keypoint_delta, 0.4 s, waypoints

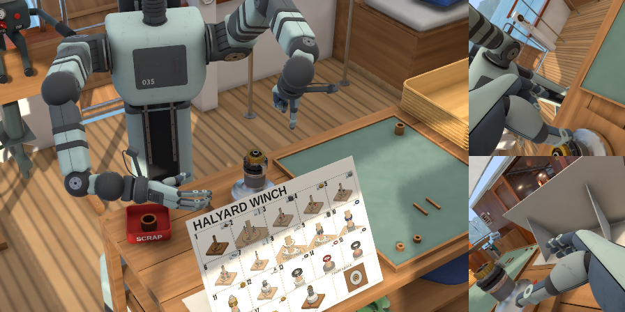R -90 1011 1284, 82 13 56, 56 0 -83, 80, tips 13 -7 104, 18 85 105, 3 86 105, -10 86 102. L 127 911 1422, -1 100 0, 22 0 -98, 40, tips 13 -3 105, 13 -75 105, 5 -37 62, -8 -34 55. Base. Camera 1172, 0 59 81, 100 0 0

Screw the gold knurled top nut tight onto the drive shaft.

R501500500502500497497500504t500500500i500500500m500500500r500500500 L542493524515499510489499491t499500500i499499500m500500500r500500500 B500500500
